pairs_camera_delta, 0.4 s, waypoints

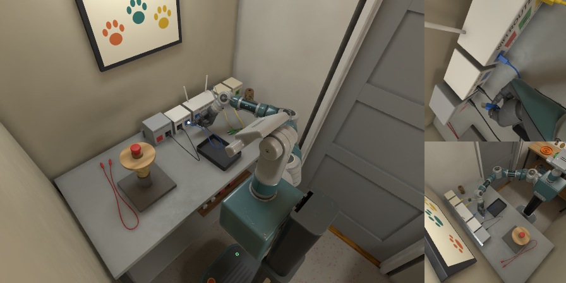R -99 -97 1279, -82 54 -20, -3 31 95, 0, tips 15 37 124, 16 58 125, 7 45 63, -10 42 57, -22 42 51. Base. Camera 961, 2 -69 -73

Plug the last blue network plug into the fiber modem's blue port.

position x=+6 y=-9 z=+17 rotation rx=-13.3 ry=+7.7 rz=+9.4 grip=+1 thumb thumb_x=+2 thumb_y=+19 thumb_z=-7 index index_x=+3 index_y=-19 index_z=-8 middle middle_x=+0 middle_y=+0 middle_z=+0 ring ring_x=+0 ring_y=+0 ring_z=+0 little little_x=+0 little_y=+0 little_z=+0 | base forward=+0 left=+0 turn_left=+0.0
